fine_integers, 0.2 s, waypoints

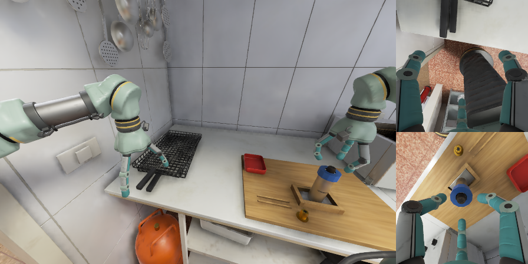R 231 -619 218, 0 0 -100, 91 -42 0, 67, tips 0 -42 147, 36 21 147, -36 20 147. L 482 -16 203, 0 0 -100, 0 -100 0, 142, tips 0 82 147, 71 -41 147, -71 -41 147. Base. Camera 107 -43 500, 81 -39 -44, -43 -90 0
23077,-61867,21835,26495,16871,-10,6682,0,-4172,14671,3566,2106,14696,-3566,2044,14694,48222,-1557,20269,-31398,2,24,14210,0,8201,14657,7108,-4108,14653,-7108,-4108,14653,0,0,0

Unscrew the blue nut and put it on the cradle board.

22880,-61713,18879,26502,16879,-3,6758,0,-4240,14689,3593,2134,14701,-3596,2067,14699,48225,-1557,20262,-31408,0,8,14210,0,8202,14656,7108,-4107,14653,-7108,-4108,14653,11,3,5
